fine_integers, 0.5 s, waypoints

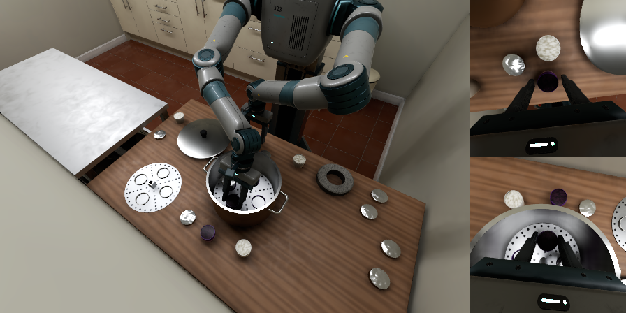R 761 138 874, 34 0 -94, -1 -100 0, 52. L 418 30 835, 0 0 -100, 0 -100 0, 72. Base. Camera 1018 352 1586, -48 -36 -80, -56 83 -4
76149,13777,87426,30925,-113,5481,5168,41823,2978,83466,-31413,54,-6,7179,0,0,0

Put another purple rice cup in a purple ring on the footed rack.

76146,13852,86099,30928,-110,5495,4945,41814,2974,83478,-31416,51,0,7179,7,-6,-1
